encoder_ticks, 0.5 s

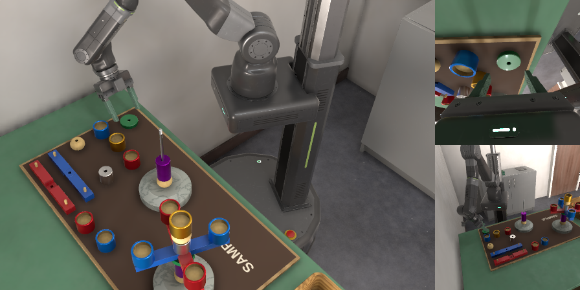R joints 7 53 88 27 61 35, 475 -16 64, -25 43 -86, -86 -50 0, 75. Torso joints 489. Base. Camera 516 1183 1147, -19 -66 -73, -97 26 2
2123,2653,3045,2359,2745,2449,75,489,0,0,2048

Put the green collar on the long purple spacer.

2127,2688,3045,2367,2715,2428,75,489,0,0,2048
